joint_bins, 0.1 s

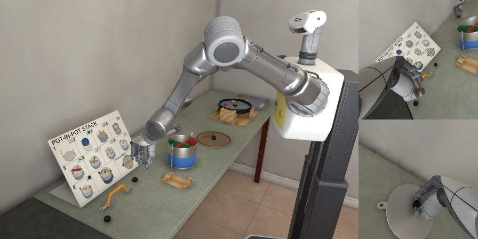R joints 70 63 -116 60 -112 22 -103, 677 -549 20, 0 0 -100, 85 -53 0, 15, tips 16 34 134, 26 65 135, 6 65 135, -11 44 64. L joints 118 54 -147 109 150 3 -28, 645 259 221, 0 0 -100, -77 64 0, 16, tips 16 -34 134, 25 -66 135, 7 -67 135, -11 -43 71. Torso joints 789. Base. Camera 404 1230 822, 11 -92 -39, -99 -13 4

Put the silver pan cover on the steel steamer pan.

132 132 128 133 127 131 128 1 128 128 128 128 128 128 128 128 128 128 128 128 128 128 128 128 128 128 128 39 128 128 128 128 128 128 128 128 128 128 128 128 128 128 128 128
